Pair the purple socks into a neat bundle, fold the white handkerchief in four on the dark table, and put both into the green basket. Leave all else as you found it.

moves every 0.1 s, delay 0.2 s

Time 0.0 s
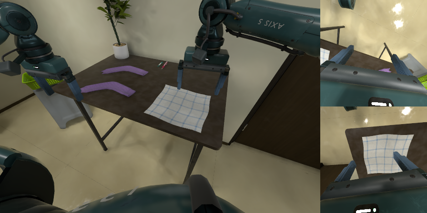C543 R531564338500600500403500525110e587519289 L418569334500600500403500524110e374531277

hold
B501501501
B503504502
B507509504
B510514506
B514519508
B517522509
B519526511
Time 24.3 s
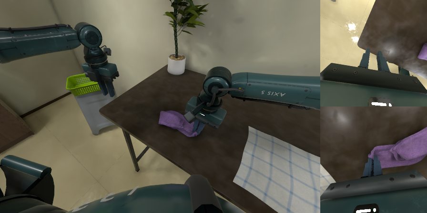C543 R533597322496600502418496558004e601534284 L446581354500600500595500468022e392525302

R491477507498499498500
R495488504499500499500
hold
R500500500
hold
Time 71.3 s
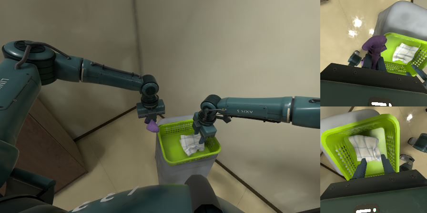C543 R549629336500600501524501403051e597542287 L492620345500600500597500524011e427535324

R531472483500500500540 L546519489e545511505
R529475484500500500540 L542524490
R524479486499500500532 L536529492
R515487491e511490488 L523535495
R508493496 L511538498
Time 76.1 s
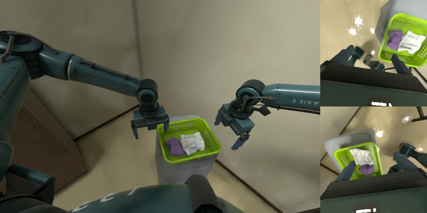C543 R566612326500600500524500403110e613530274 L490613329500600500597500524110e421529321

done
